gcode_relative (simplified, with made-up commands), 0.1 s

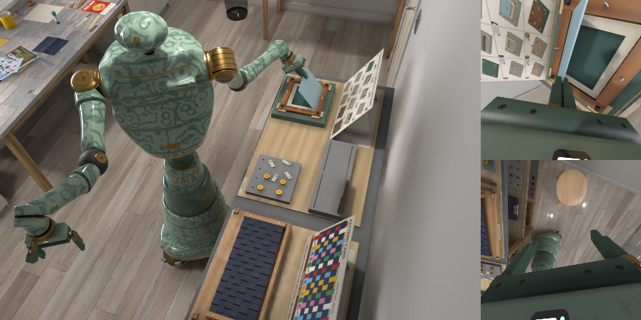R 576 -360 403, 0 1 -100, 0 -100 -1, 110. L -271 677 167, 20 59 -78, -39 -68 -62, 1. Base. Camera 1223 138 1510, -61 7 -79, 19 98 -6

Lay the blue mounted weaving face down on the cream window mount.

T2 G91 G1 X0.0 Y0.0 Z0.0 A0.0 B0.0 C0.0 S40.1
